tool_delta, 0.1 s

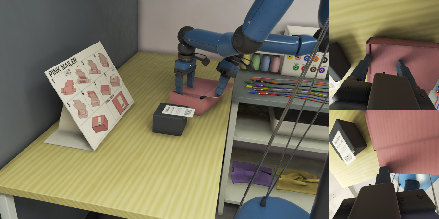R 236 506 1242, -34 90 -27, 50 42 76, 0. L 104 525 1331, 1 100 5, 60 -5 80, 70. Base. Camera 617, 1 43 90, 100 -3 0

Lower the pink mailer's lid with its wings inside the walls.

R499500500500500500501 L498501505500500500500 B500500500
